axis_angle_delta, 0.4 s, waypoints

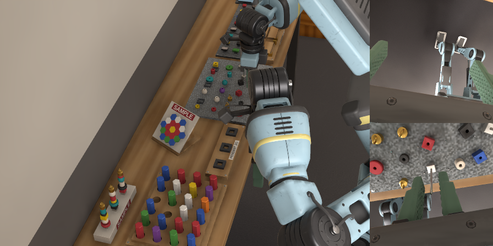R 504 -237 890, 0 0 -100, 5 -100 0, 21. L 355 293 1093, 0 0 -100, 0 -100 0, 110. Base. Camera 187 1230 2040, 26 -71 -66, -95 -30 -5

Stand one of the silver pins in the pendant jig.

right position: 0.0 0.0 -2.2; rotation: 0.13 -0.53 -0.84 0.6
left position: 0.0 0.0 0.0
base: 0.0 0.0 0.0
